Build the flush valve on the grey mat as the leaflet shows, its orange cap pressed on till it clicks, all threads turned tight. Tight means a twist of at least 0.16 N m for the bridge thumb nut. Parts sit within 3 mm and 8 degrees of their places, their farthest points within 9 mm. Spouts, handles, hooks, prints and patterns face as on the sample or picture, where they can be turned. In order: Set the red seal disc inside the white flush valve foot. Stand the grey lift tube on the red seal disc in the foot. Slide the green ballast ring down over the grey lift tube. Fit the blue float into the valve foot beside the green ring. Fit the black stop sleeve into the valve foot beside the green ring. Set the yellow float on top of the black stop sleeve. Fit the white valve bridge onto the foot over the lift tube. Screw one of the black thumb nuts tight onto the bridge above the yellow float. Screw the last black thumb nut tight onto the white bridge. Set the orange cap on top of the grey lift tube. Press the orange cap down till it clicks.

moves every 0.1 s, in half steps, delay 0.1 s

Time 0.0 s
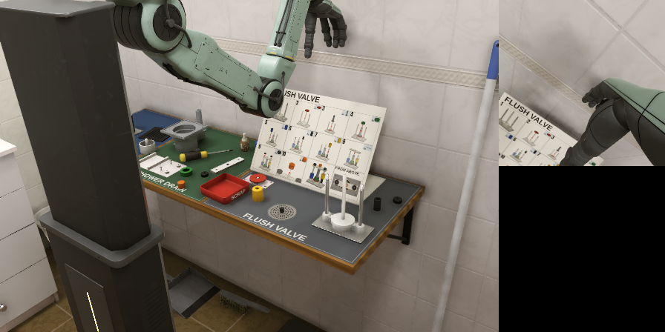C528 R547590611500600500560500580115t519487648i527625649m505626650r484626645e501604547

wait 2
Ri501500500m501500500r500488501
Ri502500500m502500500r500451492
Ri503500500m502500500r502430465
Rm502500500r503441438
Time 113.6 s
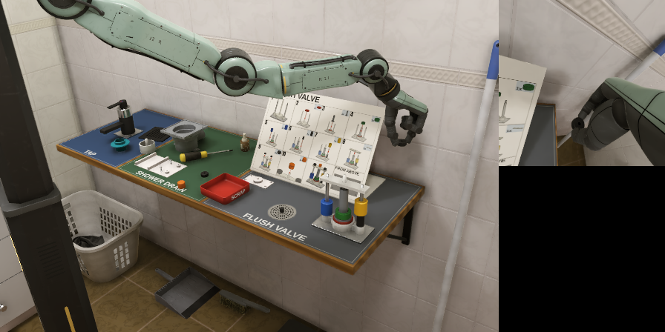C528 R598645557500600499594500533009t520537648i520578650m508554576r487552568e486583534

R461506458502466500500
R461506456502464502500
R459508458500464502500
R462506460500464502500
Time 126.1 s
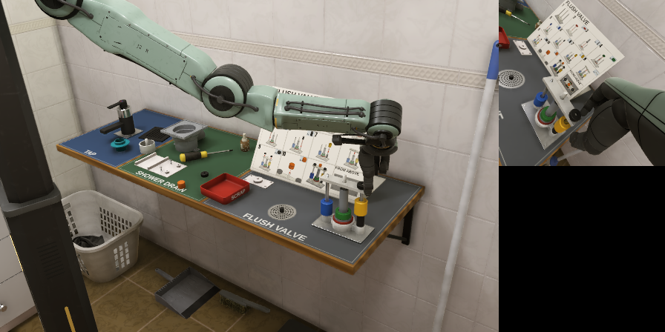C528 R567656517500600500521500598022t520530648i519590651m508553588r487549578e483585504

R498502480i501483497
R492502481i502482497
R488502483i502481497
R486504483i502479496
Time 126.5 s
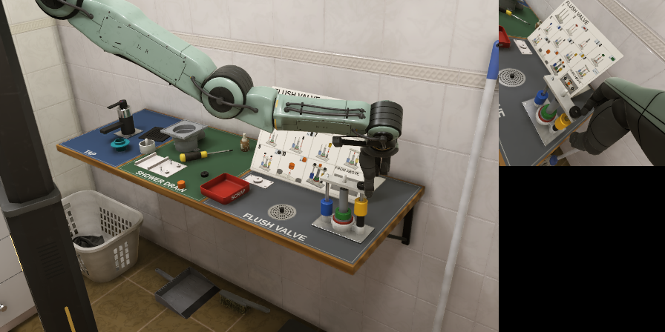C528 R567655515500600501521499598023t520530648i519591651m508553588r487549578e483585503

R482504482i503476496
R500498498500500500500i503474495
Ri504473495
Ri503477494
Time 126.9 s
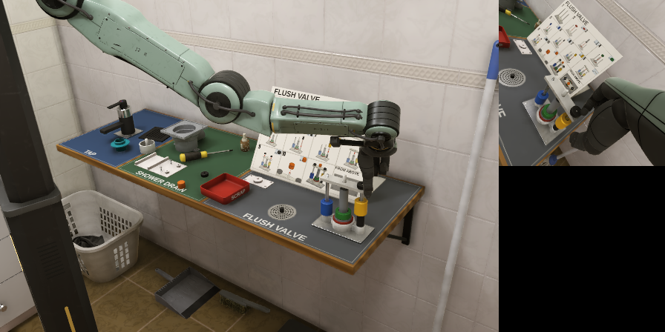C528 R567655515501600501522498598021t520530648i519586650m508553588r487549578e482587503

R496502498i500499500
R500500504i498513503m499500501r500500501
R501500506i498516504
R500496504t500499500i498513502
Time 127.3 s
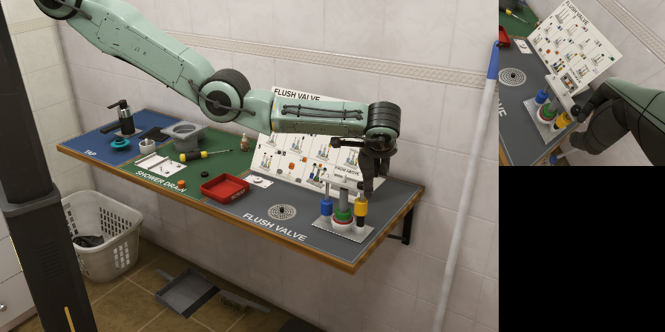C528 R566655514501600501522499598013t520530648i522571647m508553588r487549578e482586503

R500492504498498502500t500497500i498513502r500500501
R499490514i498513502
R494494537i498512501
R487500546i500502500
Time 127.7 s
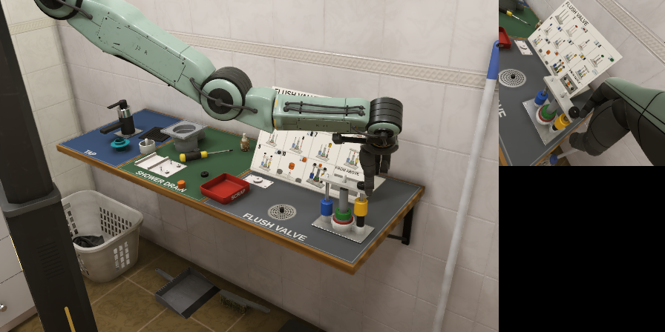C528 R567653515500600500521500598022t520528648i520585650m508553589r487549580e482586504

R488500535i500497499
R492500519i500496500
R499500506m500500501
hold
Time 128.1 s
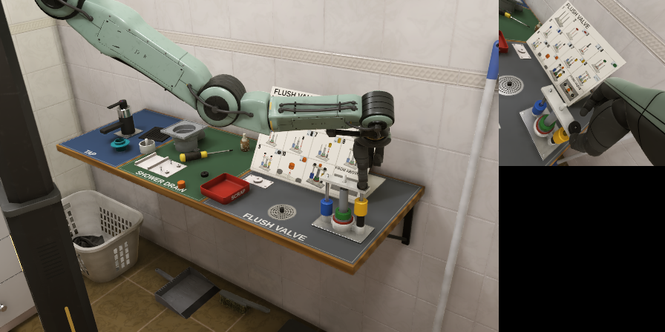C528 R565653523500600500520500598024t520527648i520587650m508552589r487549580e479591508

hold
hold
R500506498t500502500i500497500
R500514496t500504500i501494500
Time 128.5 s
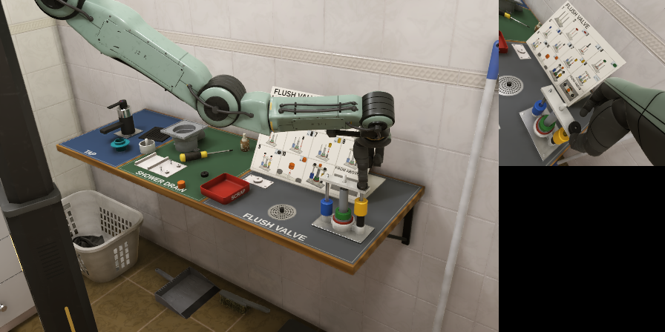C528 R565653523500600500520500598023t520527648i520586650m508552590r487549580e479591508

R500516496
R500512498t500503500i501494500
R500508500t500503500i500494500
Rt500503500i500495500
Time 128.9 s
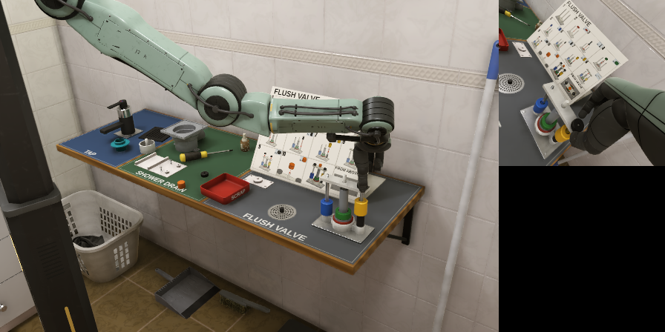C528 R565656522500600500520500598017t520530648i521581650m508552590r487549580e480591507

R500502500t499503500i500494500
Rt500504500i500499499
Rt500504500i500500499
Rt500503499i501493498
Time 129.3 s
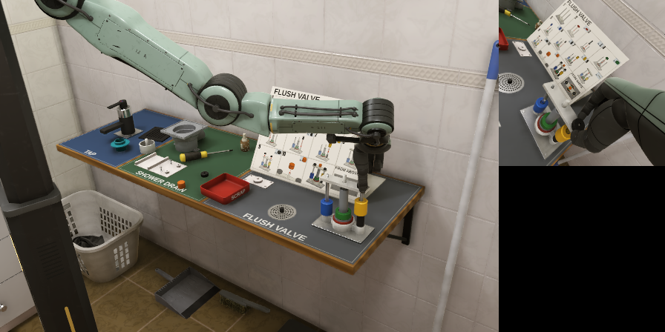C528 R565657522500600500521500598012t520534649i521577651m508552590r487549580e480590507

Rt501511497i503483496m500500497r500500497
R498500500500502500500t501520494i504474492m500499496r500500496
R498500500500512500500t502523492i505473490
R498500498500522500500t502524492i504474490m500500496r500500497
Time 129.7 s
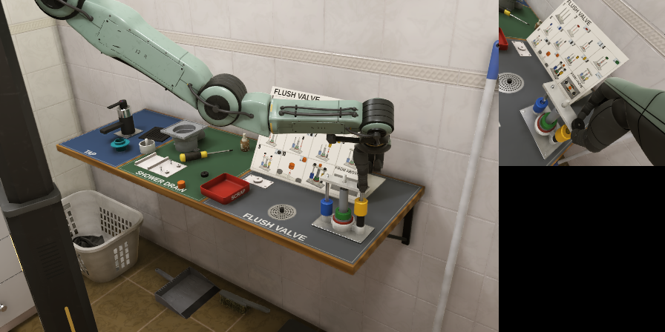C528 R565657523500600500521500598009t520535648i521575650m508552587r487549577e479591508

R498500498500530500500m500500496r500500497
R498500500500534500500m500500496r500500497
R500500498500536500500t505523493m500500496r500500497
R502500498500538500500t507523493m500500496r500501497
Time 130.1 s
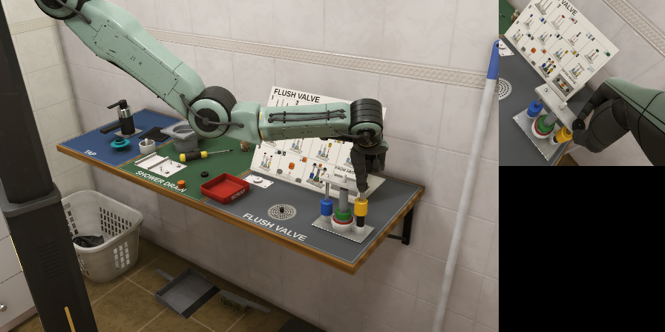C528 R565657523500600500541500591008t516536648i521574650m508552583r487549573e472599509

R502500498500538500500
R502500498500538500500t510524493m500500497r500501497
R502500496498538500500
R502500496498538498500i504476491m500501498r500501498
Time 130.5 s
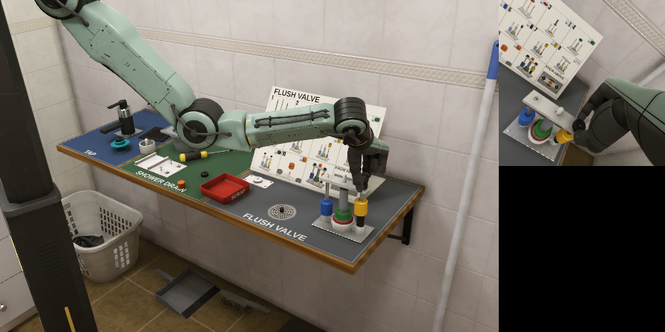C528 R565657523499600501565500576008t514536648i521574650m508552579r487550570e465607511

R502500496500538498500
R502500496500538500500t512524492m500501498r500502499
R502500496498534500500
R502498496498532498500t514524492
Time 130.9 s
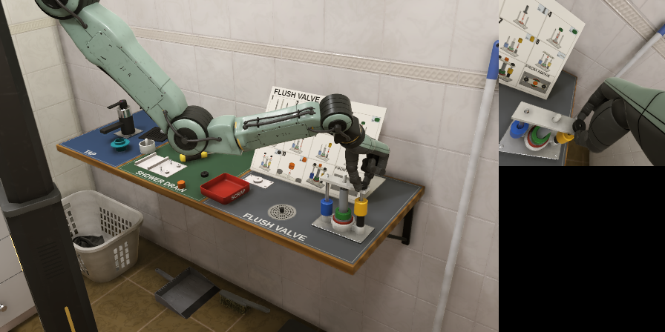C528 R565657523499600501583500555009t513536648i521573650m508553576r487551568e458612514

R499498494500526498500
R499498494500520500500t516525492i504477492
hold
hold
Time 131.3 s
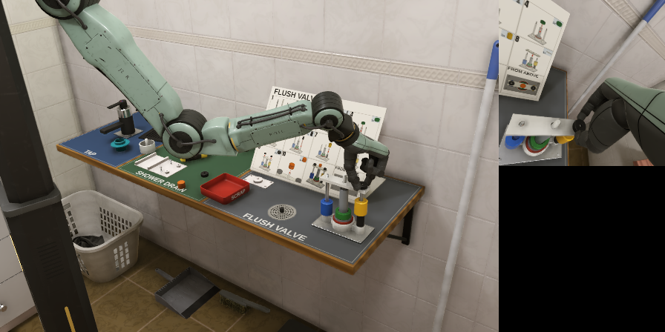C528 R565657523500600501592500539009t512535648i522573650m508554575r487552568e455614516

hold
hold
Rt508513497i500488496
Rt500501500i500500501
Rt500499500i500501500
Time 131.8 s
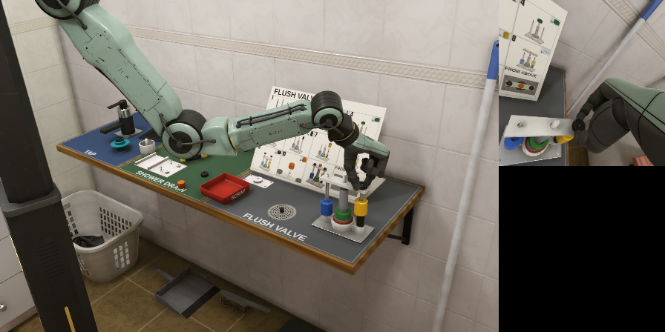C528 R565657523500600501592500538009t514535648i523574650m508554575r487552568e455614516

R500498496
Rt502499500i500500499
Rt501499500i499500500
Rt502495500i499505500m500500501r500500501
Rt504492500i498510499m500499506r500498505
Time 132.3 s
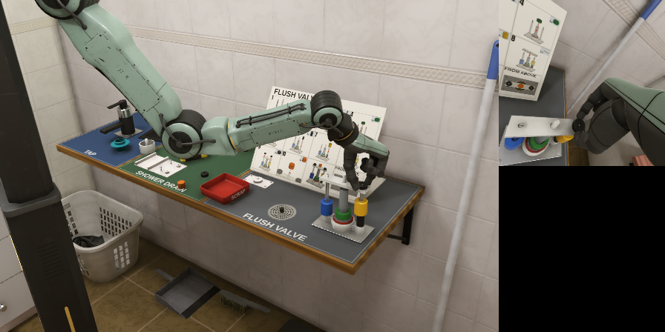C528 R565657523500600500593500538012t513533648i523576651m508554575r487552568e455615516

Rt504495501i497510499m500498509r500499506
Rt503499501i497504500m500498509r500499506
R500496502t502499501i498502500m500500507r500499506
R500482504t502496500i499503500m500501505r500498505
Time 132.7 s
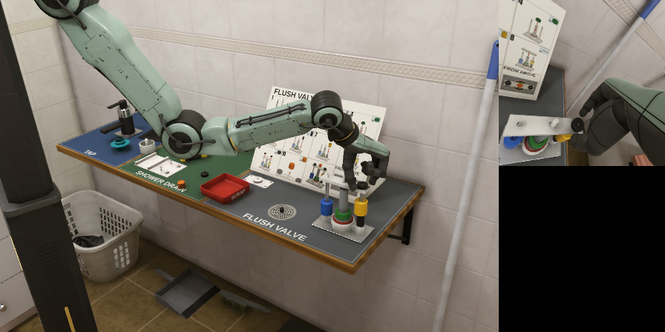C528 R565657522500600500593500537022t518528649i520586650m508551585r487551574e455614516

R496464504t502493500i500505500m500500503r500498504
R487440509m500501502
R470436523t500497500
R445470546
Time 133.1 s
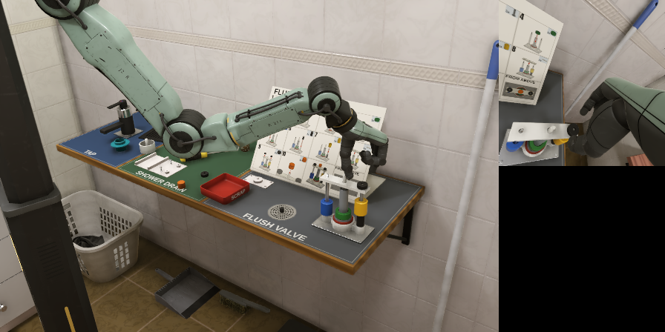C528 R563647524500600500593499537031t520521649i520590650m508552589r487548579e455614517

R422508563
R415526567
R415532567500498502500
R417532567
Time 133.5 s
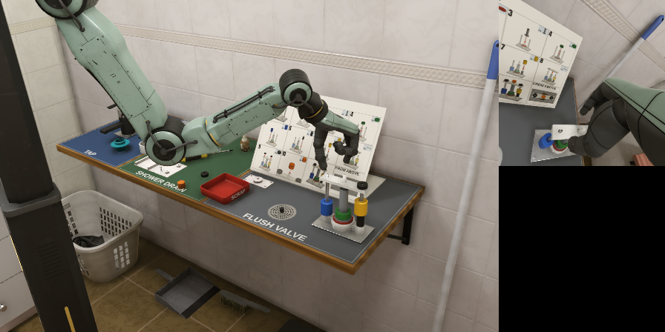C528 R546648537501600500593500538031t519521649i520591650m508553589r487548579e442621522

R419530567
R417530567500498500500
R417532567
R417532567500498502500
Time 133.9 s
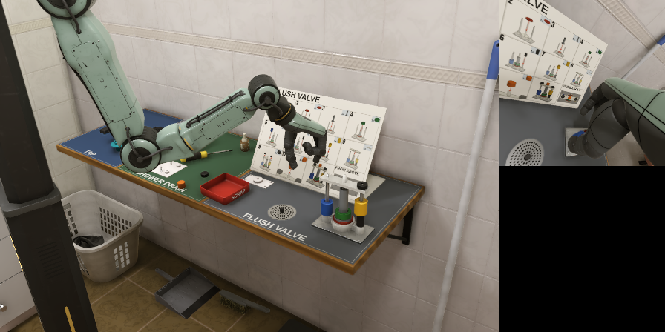C528 R528655552501600499592500538031t519521649i520591650m508553589r487548579e424628525

R416530565
R416530565
R417530567
R417530567502498502500
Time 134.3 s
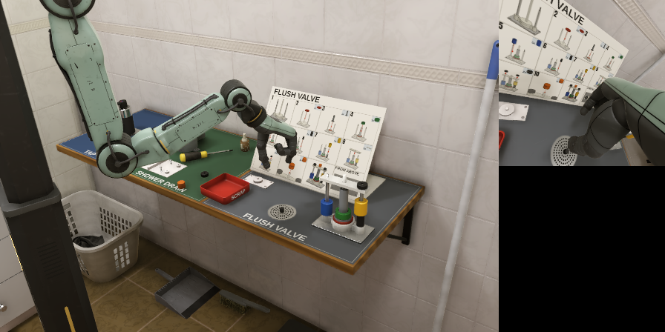C528 R509662567500600499592500539031t519521649i520591650m508553589r487548579e407630525

R419530567
R419530567
R416530565500498500500
R416530565
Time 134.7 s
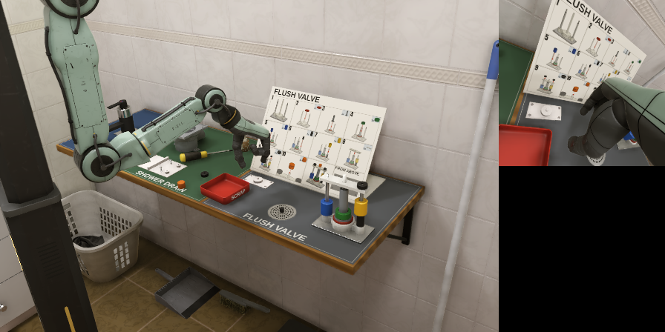C528 R490668582500600499592500540031t519521649i520591650m508553589r487548579e396630520

R418530565502498502500
R419530567502498502500
R417532567
R417530567
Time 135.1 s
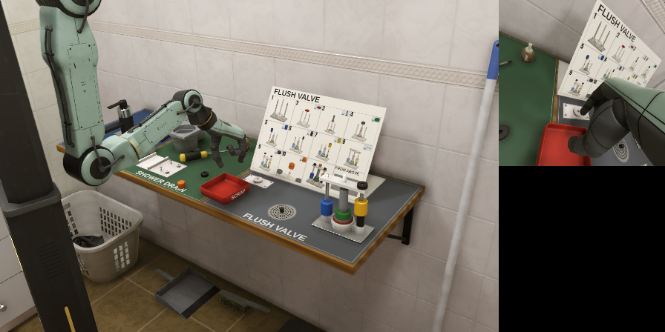C528 R472675597501600499591500541031t519521649i520591650m508553589r487548579e393630514

R418530565502498502500
R424528562
R433524555500498502500
R454516539
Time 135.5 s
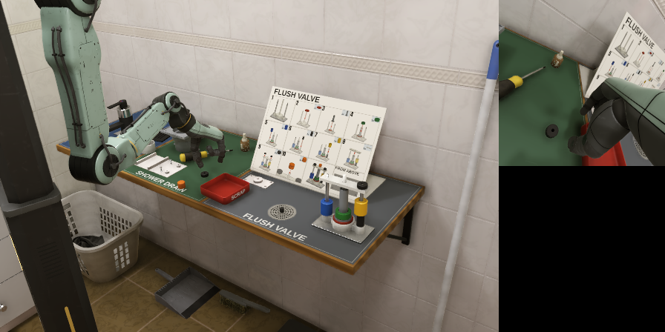C528 R454681611501600500591499541031t519521649i520591650m508553589r487548579e397630514

R472510523
R489504509
hold
hold
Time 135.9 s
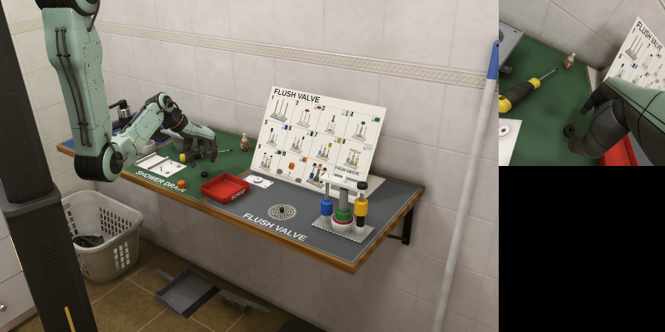C528 R449683616500600500591500542031t519521649i520591650m508553589r487548579e398630517

hold
R502512500t500503500i499497500
R502522500t500506500i500495500
R502528500i500494500
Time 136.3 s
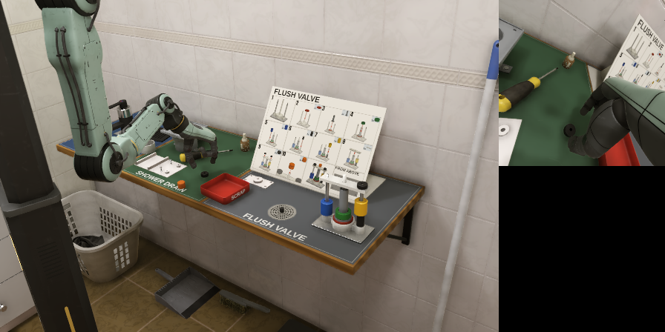C528 R449685616500600500591500542029t519522649i519589650m508553589r487548579e398630517

R502532498502500500500t500505500i500494500
R500530498t500504500i500494500
R500526500t500504500i501494500
R500520500t500504500i501494500
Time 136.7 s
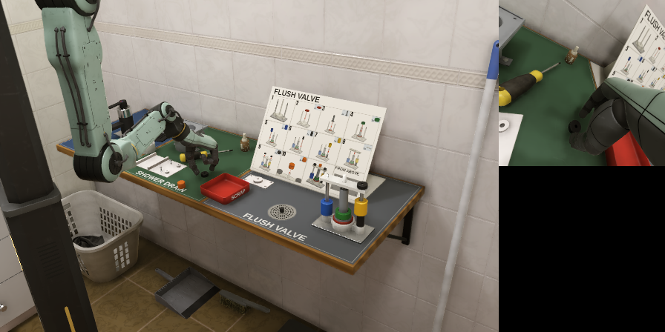C528 R449692616500600500591500542019t520529649i520582650m508553589r487548579e398630516

R500512500t500504500i501494500
Rt500504500i500494500
Rt500505500i501494500
Rt500505500i501493500
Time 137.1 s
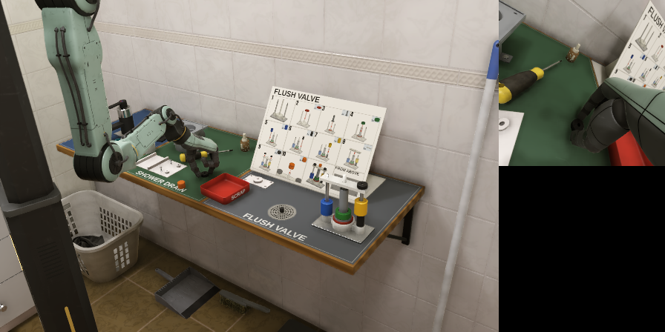C528 R449694616500600501591499542012t520533649i521576651m508553589r487548579e398630517

Rt500503499i501495498
Rt500506498i501492497m500500497r500500498
Rt501511497i501489496m500500496r500500496
Ri501490497
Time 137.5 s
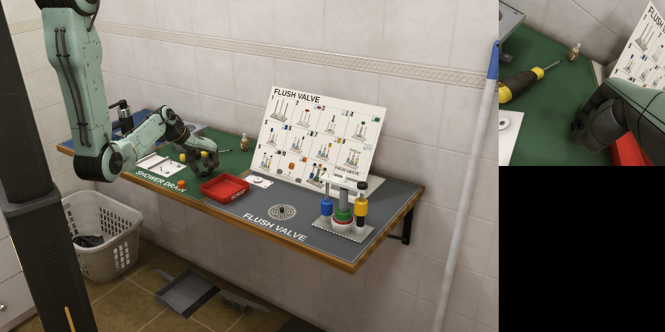C528 R449694616500600501591500542011t519533649i521574650m508553588r487548578e398630516

Rm500500496r500500496
R500498500m500500496r500500497
R500486500m500500496r500500497
R504470498500498500500m500500496r500501497
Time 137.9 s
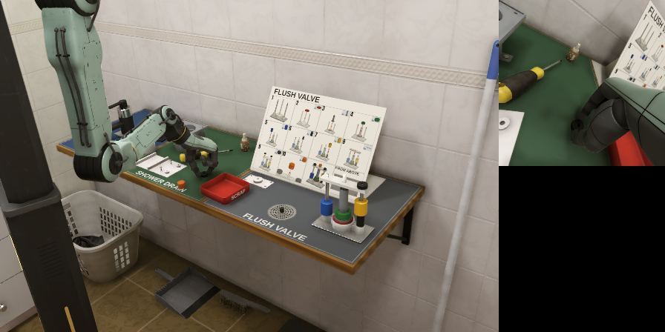C528 R449693615500600500591500542010t519534649i521574650m508553583r487548573e398630516

R519450486500494500500
R537434472500490500500m500500496r500501497
R552442458500486500500
R563460449500482500500m500501497r500501498
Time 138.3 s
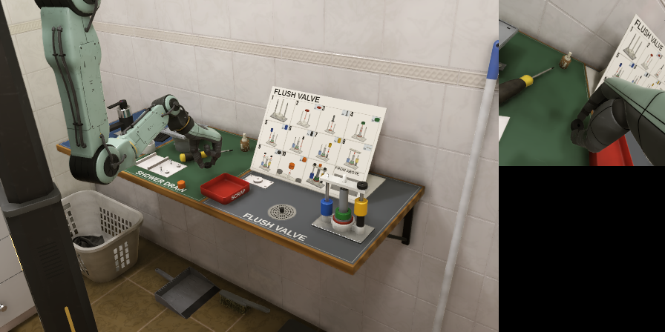C528 R455681611500600501588500547010t519534649i521574650m508553578r487550570e397630514

R567468447500480500500
R567468447500480500500r500502499
R565470447498482498500
R563470449498482498500
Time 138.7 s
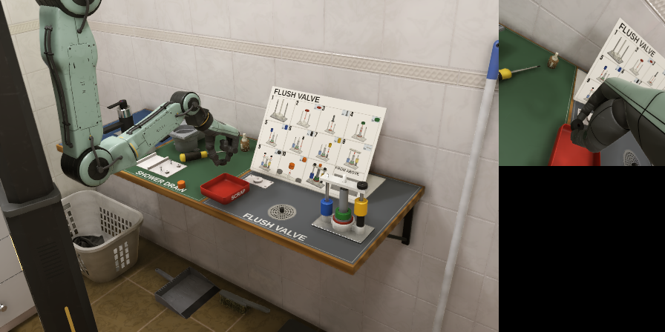C528 R469674599499600501580500560011t519534649i521574650m508554576r487551568e392630513

R563470449500480498500
R567470447500480498500
R571468444498480500500
R573466444498480500500
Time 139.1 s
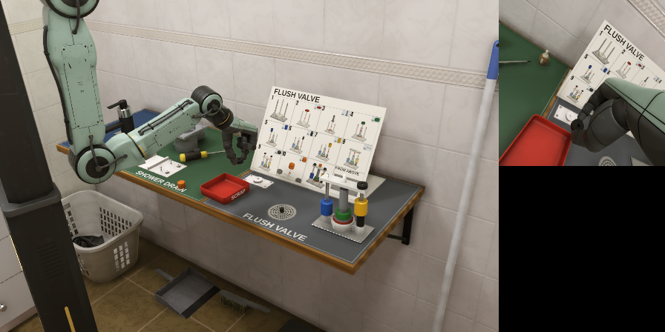C528 R484667587500600501570499571011t519534649i521574650m508554576r487552568e393630519

R576464440498478498500
R580462435498476498500
R582462435498476500500
R582462435498478500500
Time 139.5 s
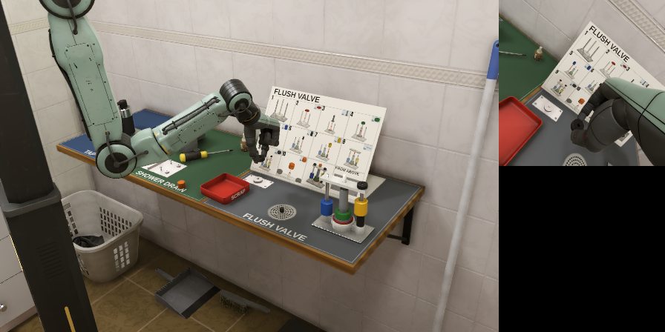C528 R501659573500600501556499583011t519534649i521574650m508554576r487552568e407630525

R582460435498478500500
R580460435498476500500
R580462435498476500500
R580464435500478500500
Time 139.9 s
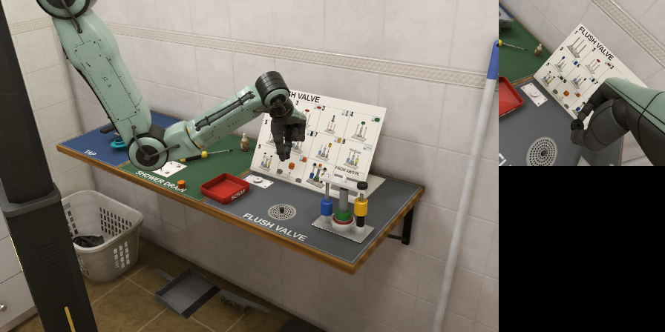C528 R519650559500600500540500592011t519534649i521574650m508554576r487552568e429626525

R582466435500476500500
R580478437498476500500
R571506444498478500500
R557526454500480498500
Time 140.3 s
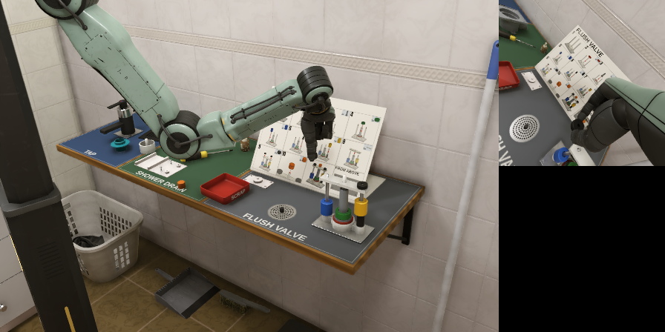C528 R537645544499600500522500597011t519534649i521574650m508554576r487552568e452616520

R537530470500486498500
R520524484498492498500
R508514495498496498500
hold
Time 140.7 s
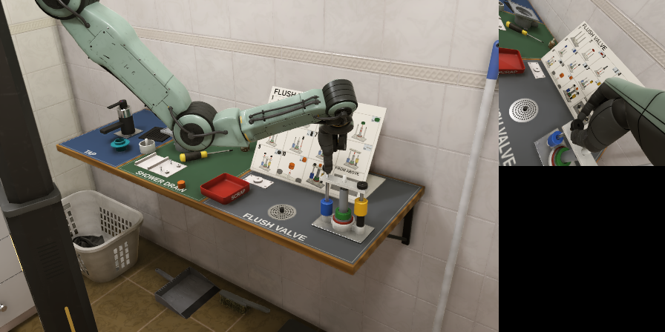C528 R545651538500600500512500599011t519534649i521574650m508554576r487552568e462609516

hold
hold
R498508502t502511497r499500499
R498514502
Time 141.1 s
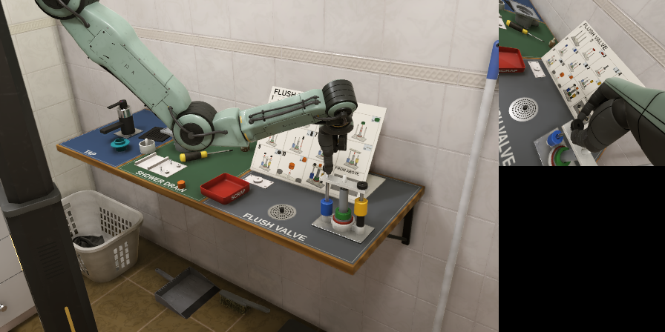C528 R545651538500600500512500599011t519534649i521574650m508554576r487552568e462609516

R498514502
R500512500
R500512500
R500510500
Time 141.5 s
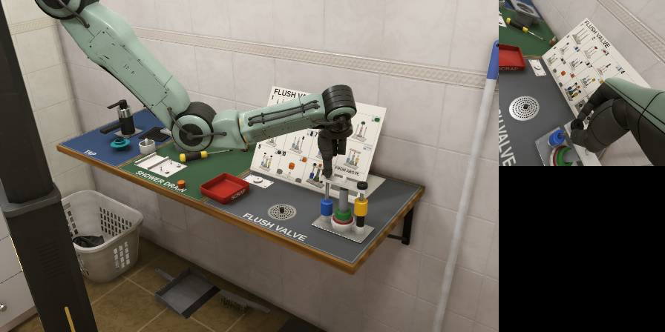C528 R544654539500600500512500599011t520534648i521574650m508554576r486552567e461610516

hold
hold
hold
R498500498t501505499i501495499
R499498494t501500500i500499500
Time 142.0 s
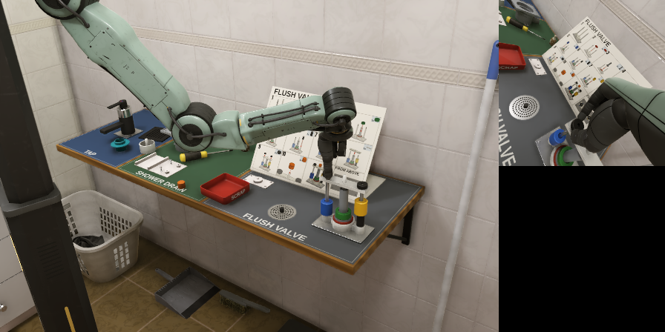C528 R544655539500600500512500599011t520534648i521574650m508554576r486552567e461610516

R499500492t500499500i500501500
R499500490
R499500488t500498500i500499499
R501502486t500498500i500498499
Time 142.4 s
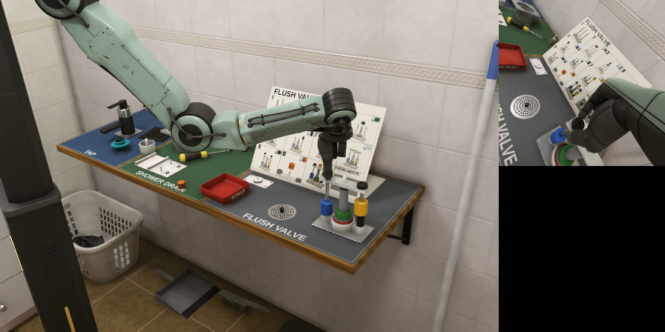C528 R544655538500600500512500599014t520534648i520580651m508554576r486552567e461610516

R514502482t500495500i500500499m500500501r500500501
R528500477i500500498m500499506r500498506
R525500469t499498500m500498509
R511500467m500498509r501499506
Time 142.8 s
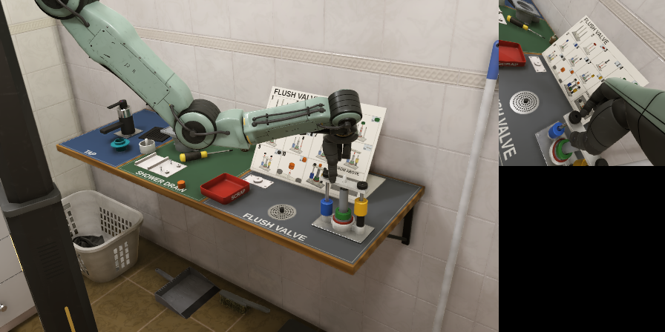C528 R548656534500600500512500599020t520530648i520585650m508553580r486550571e464608515

R491500471i500497499r501499506
R474498479i500497500r501499506
R461500492i500496500m500500503
R452502507
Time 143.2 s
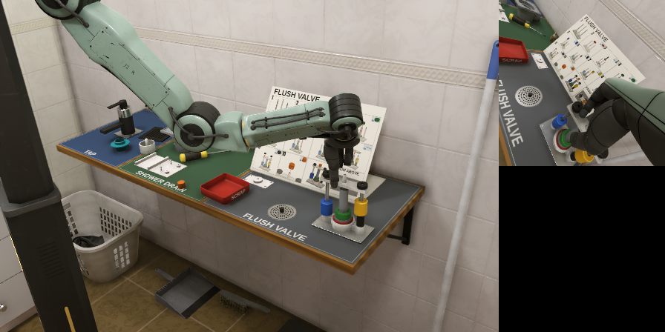C528 R546655528501600500514500599017t519530648i520580649m508552587r487549578e463608512

R456500521i499503501m499501502r500500501
R471500529i499505501
R493502533i499506501
R511504529
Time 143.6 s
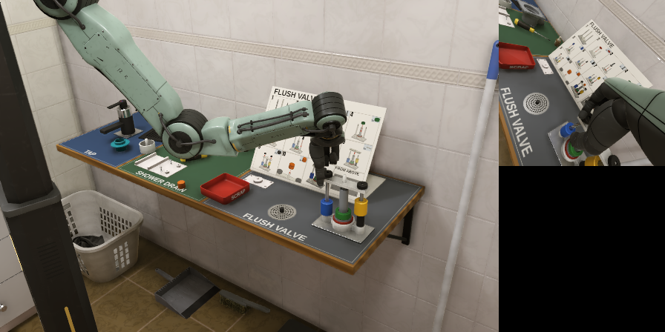C528 R538655532501600500513500599017t519530648i520581650m508552589r487549579e456613514

R526500517
R537498508
R542498496
R541500484i499497500
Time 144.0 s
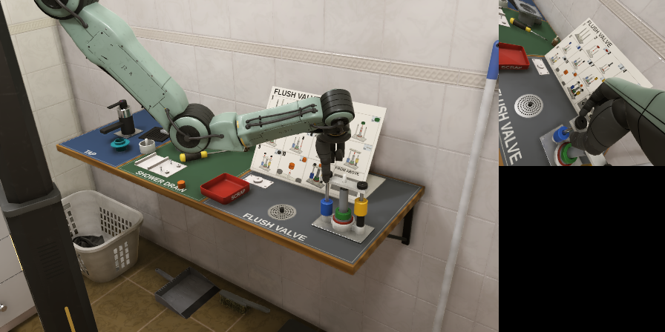C528 R544655536500600500512500599020t519530648i520586650m507552589r487549580e460611515

R527500473
R511500467i500495500
R489500471i500497500
R474498481
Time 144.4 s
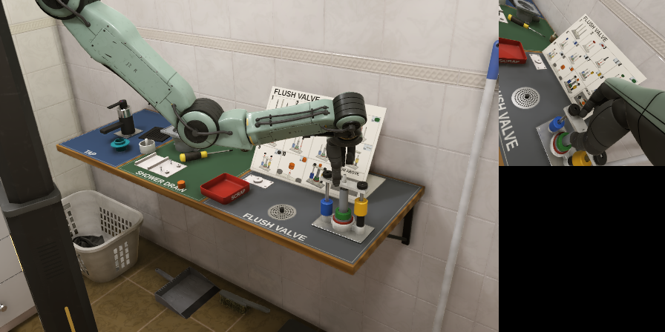C528 R548656530500600500512500599019t519530648i520584651m508552589r487549580e465606513

R463500492i500497499
R452502505i500498499
R454500523i499503500
R471500531i499505501
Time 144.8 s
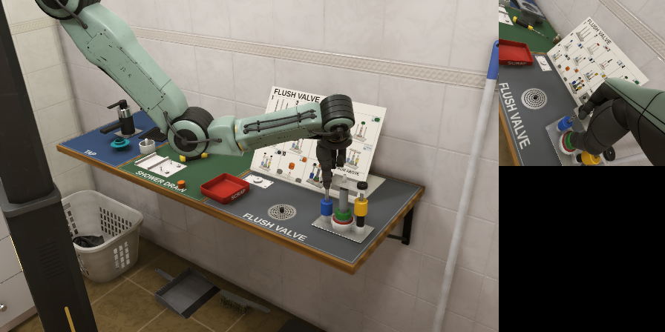C528 R541656528501600500513500599016t519530648i521578649m508552589r487549580e459611512

R491502533i499506501
R511504529
R528502517
R537498508
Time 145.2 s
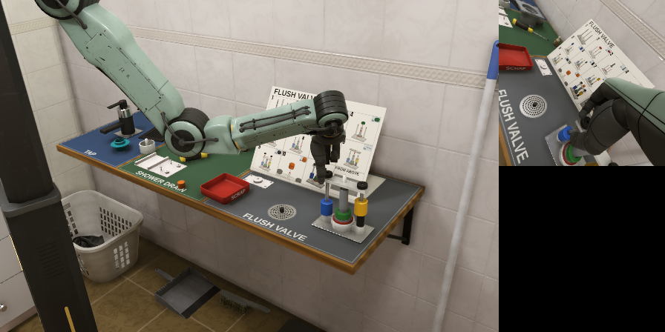C528 R540656535500600500512500599018t519530648i520582650m507552589r487549580e457613515

R540498494
R538500482i499497500
R527500473i499495500
R511500469i500495499
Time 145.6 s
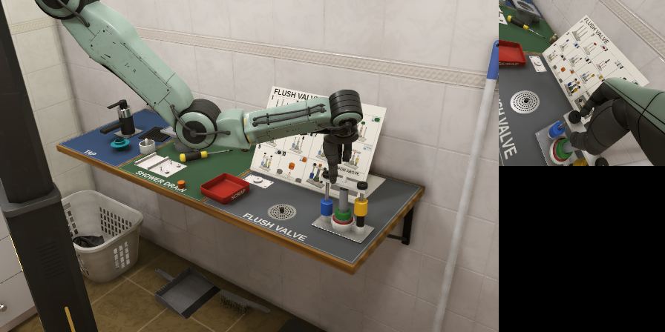C528 R548656534500600500512500599020t519530648i519586650m508552589r487549580e464608514

R489500473i500495499
R474498481i500497499
R461500492
R452500505
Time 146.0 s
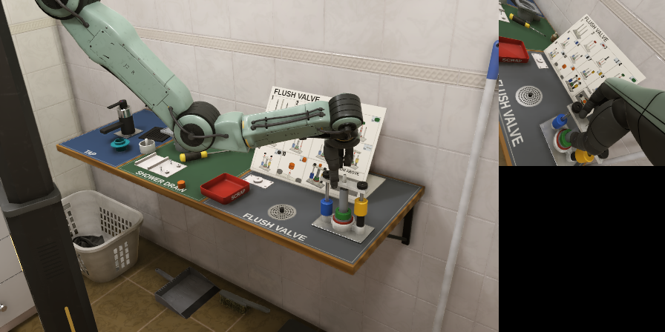C528 R546656528501600500513500599017t519530648i520579649m508552589r487549580e463608512

R458498521i499505501
R471500531i499505501
R491502533i499506501
R511504527
